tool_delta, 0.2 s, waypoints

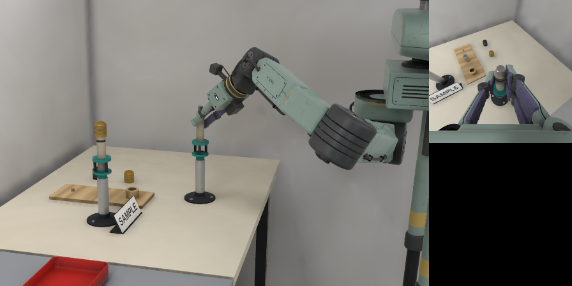R -29 365 1498, -56 64 53, 69 0 73, 20. Base. Camera 584, 0 28 96, 100 -1 0

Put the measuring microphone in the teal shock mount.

R497500503500500500489 B500500500
